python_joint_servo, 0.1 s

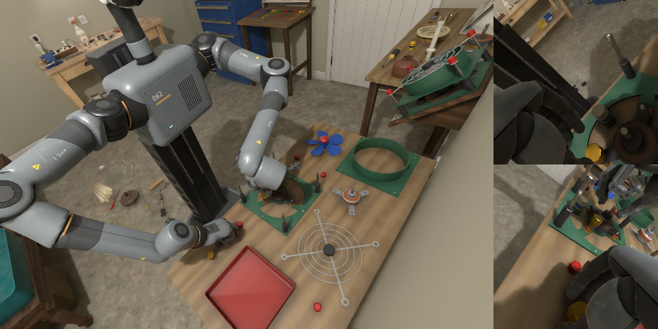R joints 71 90 -122 114 -22 17 73, 396 -232 25, 0 0 -100, 30 95 1, 30, tips 17 24 123, 25 69 124, 6 71 125, -13 42 62. L joints 77 20 -79 82 109 -102 -124, 437 -30 88, 0 0 -100, 93 -38 0, 30, tips 17 -24 123, 26 -70 125, 6 -70 124, -13 -40 67. Torso joints 657. Base. Camera 772 -376 731, -51 47 -72, 80 57 -20
right.servo_j([1.244, 1.563, -2.132, 1.997, -0.391, 0.293, 1.281])
right.gripper.move(0.030)
right.move_thumb(0.017, 0.024, 0.123)
right.move_index(0.025, 0.069, 0.124)
right.move_middle(0.006, 0.071, 0.125)
right.move_ring(-0.013, 0.042, 0.062)
left.servo_j([1.335, 0.344, -1.381, 1.433, 1.905, -1.789, -2.162])
left.gripper.move(0.030)
left.move_thumb(0.017, -0.024, 0.123)
left.move_index(0.026, -0.070, 0.125)
left.move_middle(0.006, -0.070, 0.124)
left.move_ring(-0.013, -0.040, 0.067)
torso.move(0.657)
base.move(0.000, 0.000, 0.000)

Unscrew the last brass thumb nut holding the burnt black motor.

right.servo_j([1.237, 1.561, -2.129, 1.996, -0.388, 0.291, 1.275])
right.move_thumb(0.017, 0.023, 0.123)
right.move_index(0.025, 0.070, 0.125)
right.move_middle(0.006, 0.071, 0.124)
right.move_ring(-0.013, 0.041, 0.066)
left.servo_j([1.249, 0.326, -1.287, 1.436, 1.811, -1.862, -2.139])
left.move_thumb(0.017, -0.023, 0.123)
left.move_index(0.026, -0.069, 0.125)
torso.move(0.658)
